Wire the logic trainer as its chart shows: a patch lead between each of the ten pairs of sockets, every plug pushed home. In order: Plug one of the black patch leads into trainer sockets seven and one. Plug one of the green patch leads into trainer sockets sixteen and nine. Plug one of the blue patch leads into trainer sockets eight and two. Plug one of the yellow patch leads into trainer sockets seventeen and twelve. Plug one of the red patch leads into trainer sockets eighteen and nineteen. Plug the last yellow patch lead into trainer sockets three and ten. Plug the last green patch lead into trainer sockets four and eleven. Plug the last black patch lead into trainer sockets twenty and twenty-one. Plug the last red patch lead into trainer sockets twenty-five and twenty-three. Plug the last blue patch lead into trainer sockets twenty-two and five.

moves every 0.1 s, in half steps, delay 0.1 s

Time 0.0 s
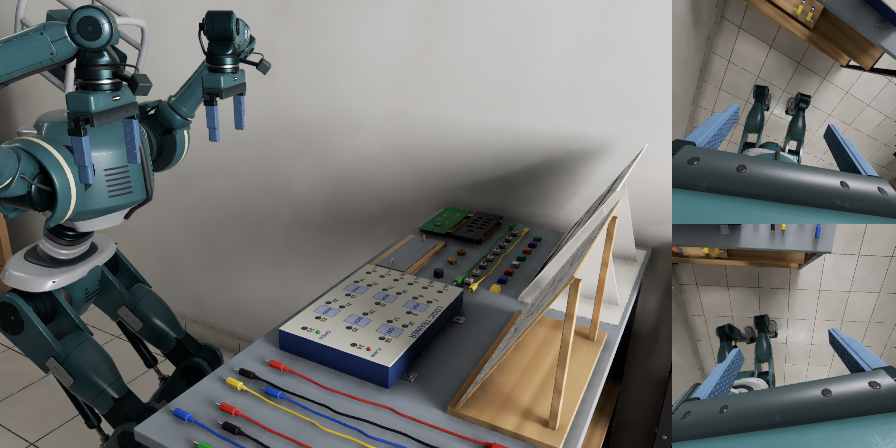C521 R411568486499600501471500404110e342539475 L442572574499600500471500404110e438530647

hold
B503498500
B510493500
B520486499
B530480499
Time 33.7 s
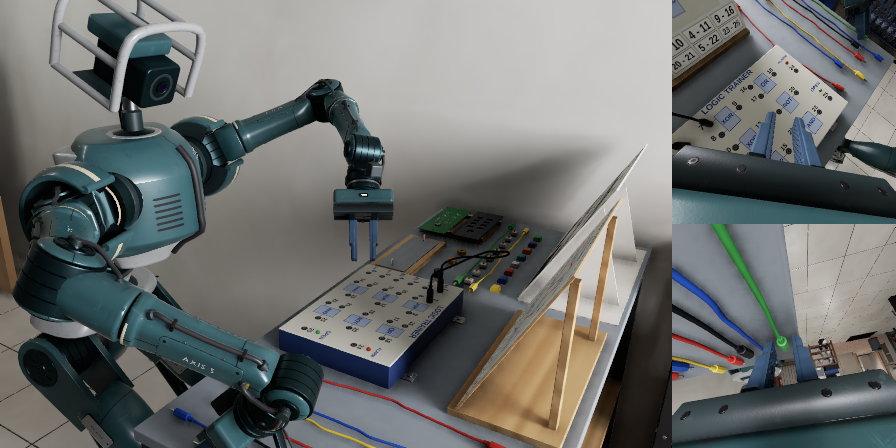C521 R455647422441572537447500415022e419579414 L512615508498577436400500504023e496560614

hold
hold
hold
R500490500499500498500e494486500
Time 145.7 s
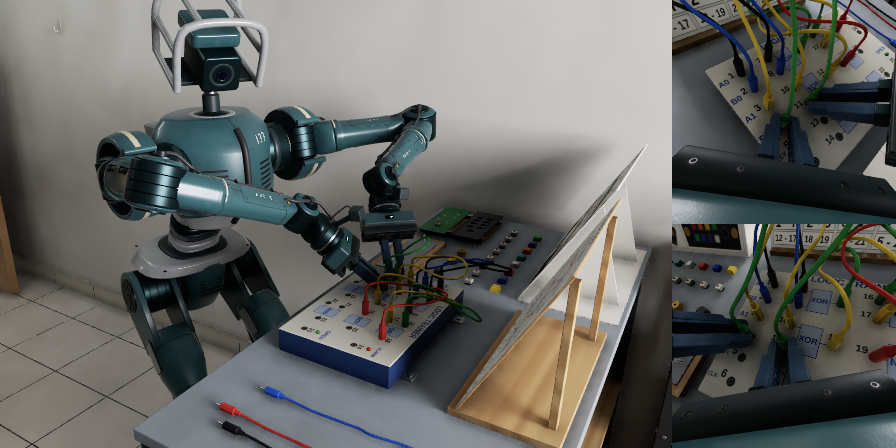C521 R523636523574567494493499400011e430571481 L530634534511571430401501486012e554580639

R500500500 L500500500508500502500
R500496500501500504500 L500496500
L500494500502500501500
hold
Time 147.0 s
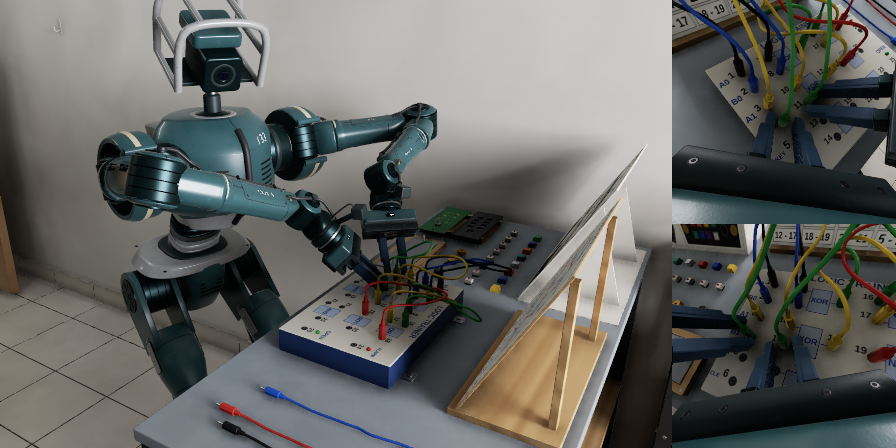C521 R523635523572569495493499400022e430569481 L530633534509573432401500486023e554578638

R457452505 L496448540
R449438505 L494436548
R447428505e442446500 L493426550
R447426505e439444505 L493424550
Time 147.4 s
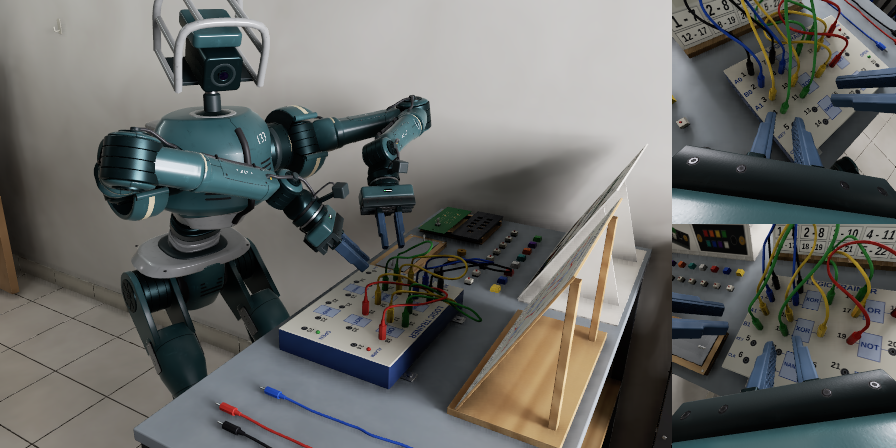C521 R513623524572569494493499400022e422561480 L529621544510573432401500486023e551575648

R457432505502500501500e445454506 L493432542
R468446504 L494444530
R483472502 L498470516
L501492504
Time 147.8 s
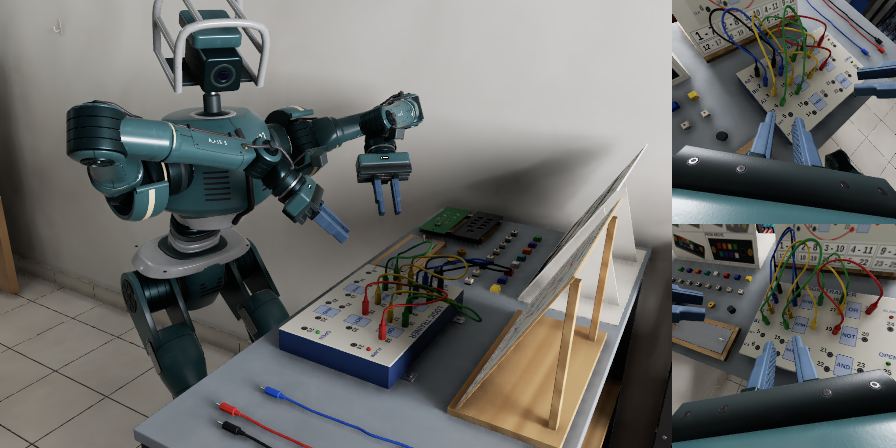C521 R504610525572569495493500400022e410551481 L528607552510573432401500486023e547575659

hold
L501500498
R500500500
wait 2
B499498502
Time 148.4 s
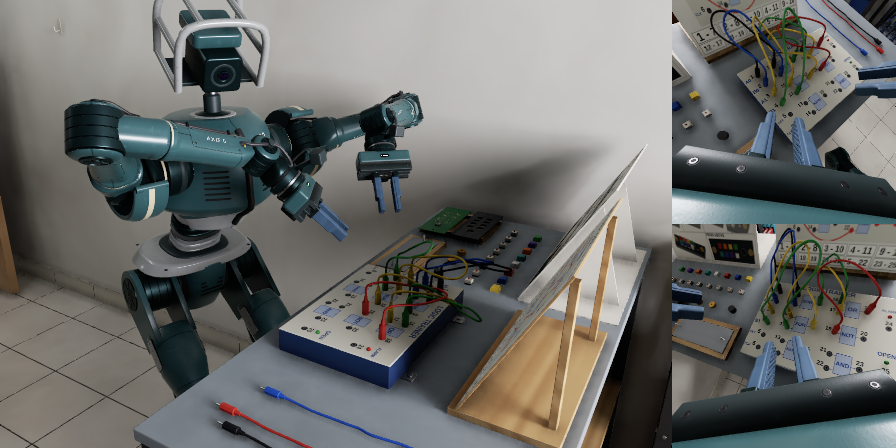C521 R504610525572569495493500400022e409550481 L528607552510573432401500486023e547575659

B499495506
B498492510
B497489514
B496486517
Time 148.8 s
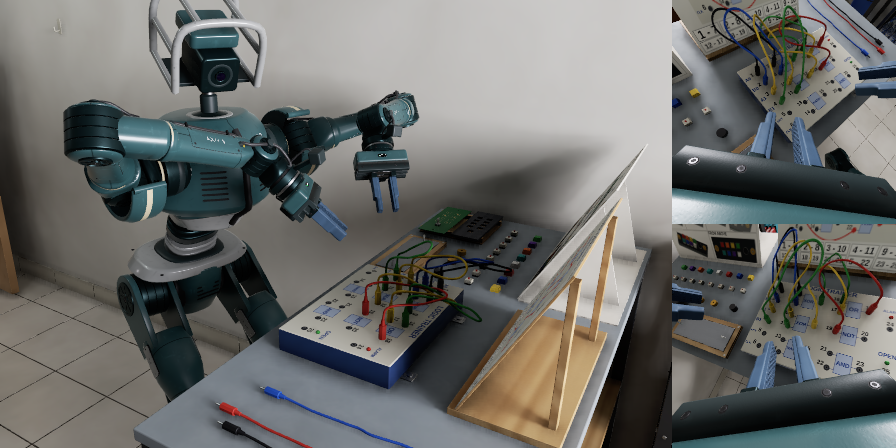C521 R504610525572569496495500400022e409550480 L526607553511573433401500484023e544575660

B496484519
B496481522
B495479526
B494477528
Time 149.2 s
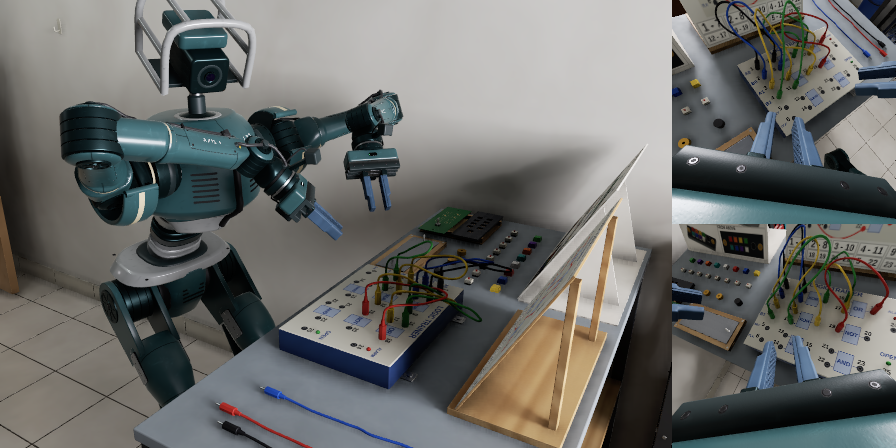C521 R501610526572569501501500400022e410550476 L522607555515573433402500478023e534575663

B494475531
B494473533
B494470536
B493468538
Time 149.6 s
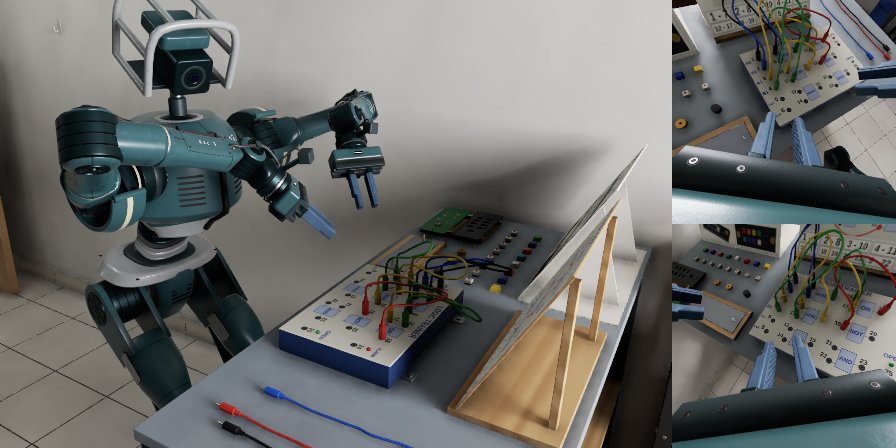C521 R497610528571569508511500401022e411550469 L515607559522573435405500468023e517575667

B492467540
B492466542
B492465543
B492463544
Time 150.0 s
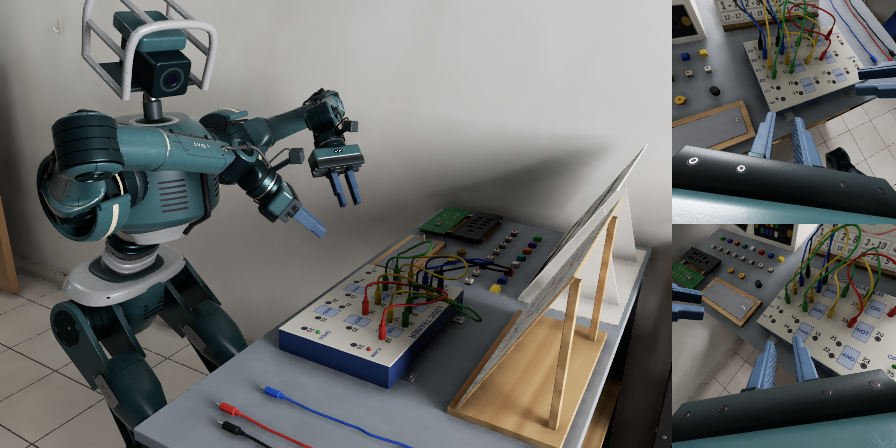C521 R492610529570569517524500403022e414550460 L506607562530573438410500457023e495575670

B492462545
B492462547
B492461547
B491461547
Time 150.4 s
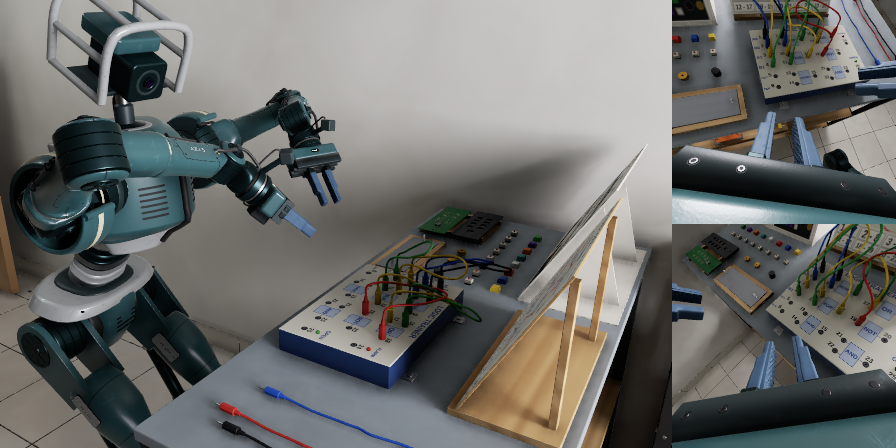C521 R486610530567569527537500407022e419550450 L496607564538573443417500444023e469575670

B491461548
B491461548
B492461548
B492461547
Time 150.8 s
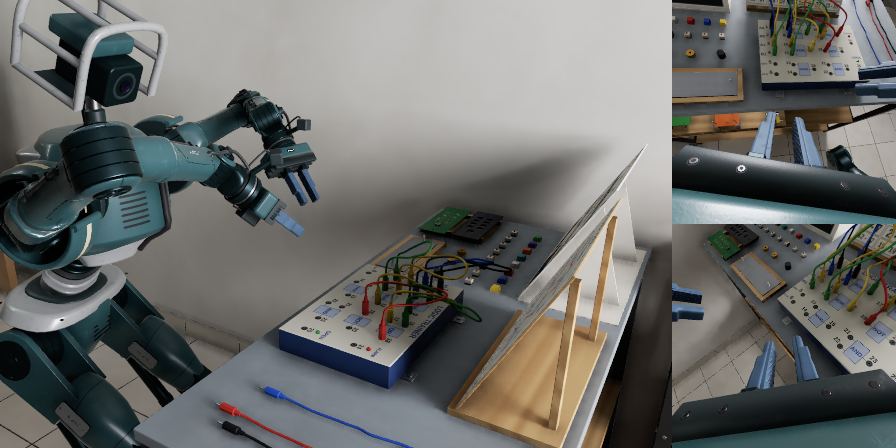C521 R480610530562569536551500414022e425550441 L484607565546573450426500433023e442575665

B492462546
B491463544
B492464543
B492465542
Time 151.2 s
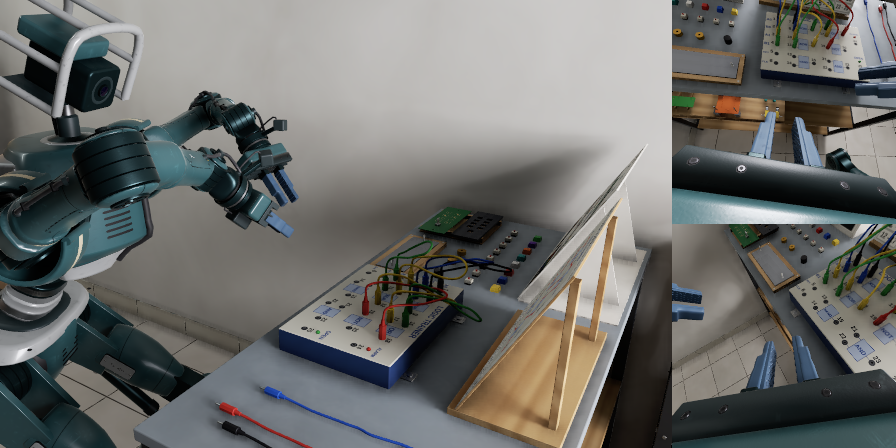C521 R474610529556569545562500422022e433550433 L473607564553573457436500423023e418575658

B492466541
B493468539
B493470537
B494472534
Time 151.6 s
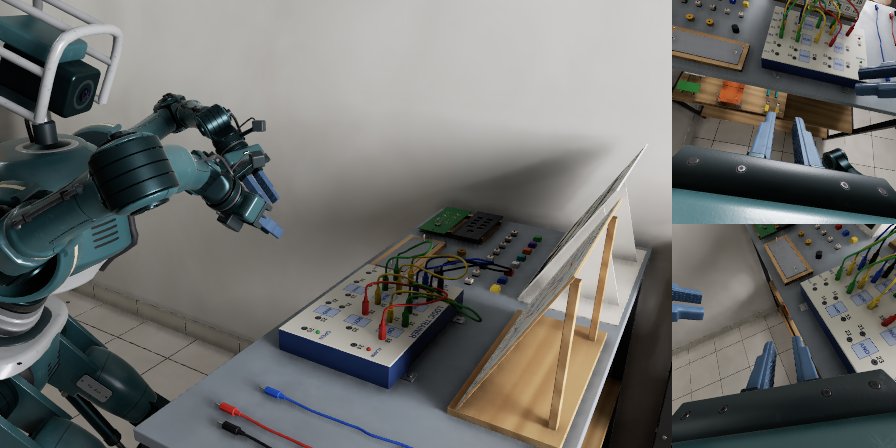C521 R470610527550569552572500430022e440550427 L464607562558573464447500415023e397575648

B494474532
B494476529
B495478527
B495480524
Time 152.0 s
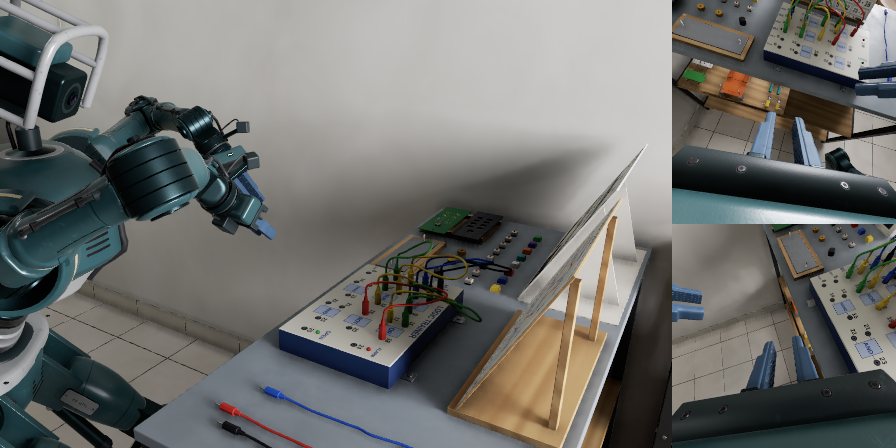C521 R466610525545569556578500437022e447550423 L457607560561573469455500411023e381575638

B496483521
B496486517
B497488514
B498491511
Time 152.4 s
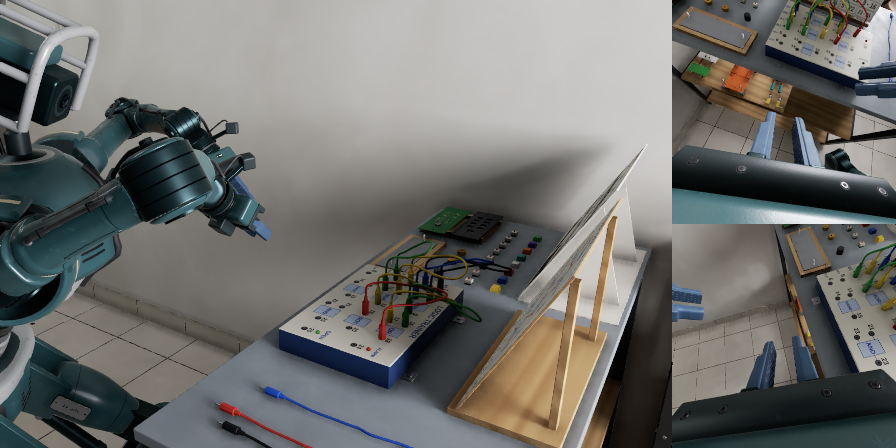C521 R464610524541569559582500442022e451550420 L453607558563573473461500408023e371575631

B499494508
B499496505
hold
hold
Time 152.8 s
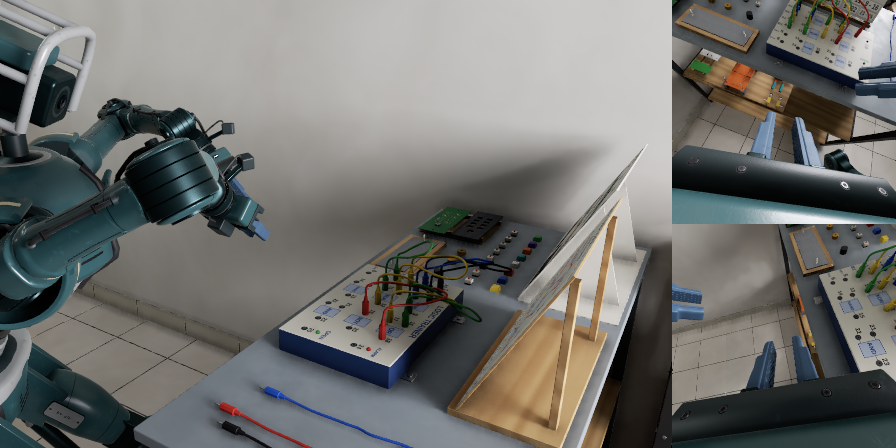C521 R463610524540569560583500444022e453550420 L451607558563573475463500407023e368575628

hold
hold
hold
R501502473492510506500 L508488475500510500500
R501504447484522512500 L519476449499522502500
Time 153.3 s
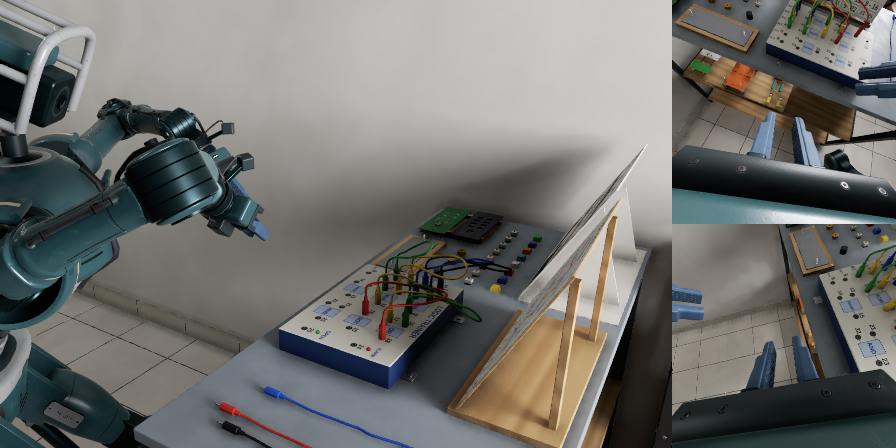C521 R463610524540569560583500444022e453550420 L451607558563573475463500407023e368575628

R502504435481526516500 L526470430501530502500
R502504435481526518500 L531470421502534501500
R503504433483526518500e479484476 L532474415500536500500e575460466
R503506433483528518500 L532480415499536502500
